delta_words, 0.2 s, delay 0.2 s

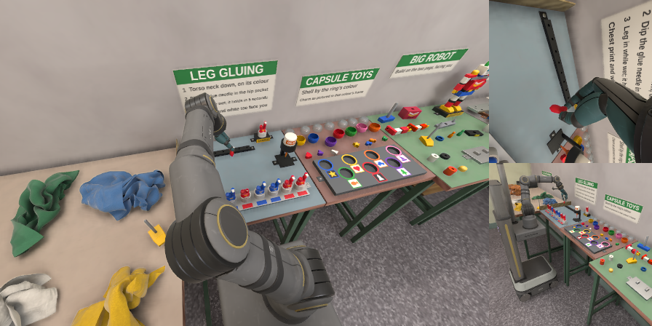R -47 438 468, 54 83 -9, -32 31 90, 1, tips 13 29 104, 13 48 106, 5 36 57. Base. Head -15 48. Camera 1378, 0 74 67, 100 0 0

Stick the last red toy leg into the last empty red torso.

R right 22 near 51 tipaway 4 cw 21 tipright 7 close 1t500504499i500496499m500500500 B500500500
